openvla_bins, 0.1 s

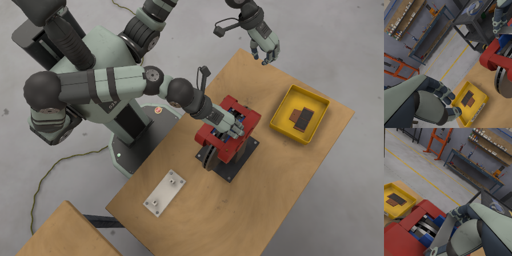R 105 -20 757, 30 12 95, 78 55 -31, 71, tips 12 -1 105, 18 82 106, 3 82 105, -10 80 102. L 201 -202 763, 13 35 93, -77 -55 31, 15, tips 13 -26 105, 18 -53 105, 4 -53 105, -10 -53 102. Base. Camera 1010, -12 -35 -93

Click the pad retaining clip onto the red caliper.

128 128 127 128 128 128 222 128 123 128 128 131 128 128 130 128 128 128 128 128 128 128 128 128 128 47 128 128 128 128 128 128 128 128 128 128 128 128 128 128 128
